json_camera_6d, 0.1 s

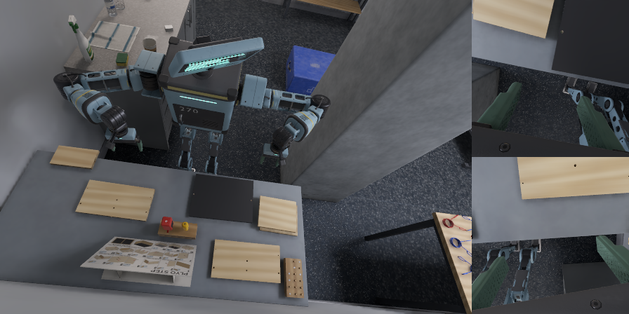R -507 -41 1050, -15 55 82, -99 -1 -17, 110. L 170 28 1142, -16 55 82, -98 -16 -8, 70. Base. Camera 2058, 15 -47 -87
{"right": {"position": [-0.507, -0.041, 1.050], "rotation": [0.083, 0.835, -0.543, -0.985, -0.013, -0.170], "gripper": 0.110}, "left": {"position": [0.170, 0.028, 1.142], "rotation": [-0.086, 0.817, -0.570, -0.984, -0.159, -0.080], "gripper": 0.070}, "base": [0.000, 0.000, 0.000]}

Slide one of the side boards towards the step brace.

{"right": {"position": [-0.507, -0.036, 1.049], "rotation": [0.082, 0.838, -0.540, -0.985, -0.013, -0.169], "gripper": 0.110}, "left": {"position": [0.169, 0.033, 1.141], "rotation": [-0.087, 0.820, -0.566, -0.984, -0.159, -0.080], "gripper": 0.070}, "base": [0.032, -0.002, 0.001]}
